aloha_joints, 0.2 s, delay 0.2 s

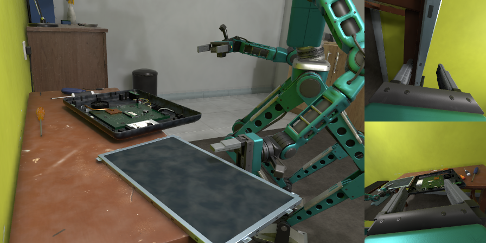R joints -2 20 -6 106 -82 58 -71, 426 -82 232, 38 92 -7, 92 -39 -7, 94. L joints -38 22 8 73 -117 -48 75, 213 555 17, 76 65 -8, 4 7 100, 61. Torso joints 31. Camera 70 1226 354, 32 -89 -33, -94 -35 4
[-0.665, 0.391, 0.141, 1.271, -2.050, -0.833, 1.303, 0.65, -0.040, 0.341, -0.113, 1.849, -1.435, 1.008, -1.236, 1.00, 0.031]

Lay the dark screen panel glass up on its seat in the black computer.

[-0.639, 0.397, 0.162, 1.241, -2.074, -0.808, 1.328, 0.65, -0.040, 0.342, -0.113, 1.851, -1.435, 1.008, -1.233, 1.00, 0.031]
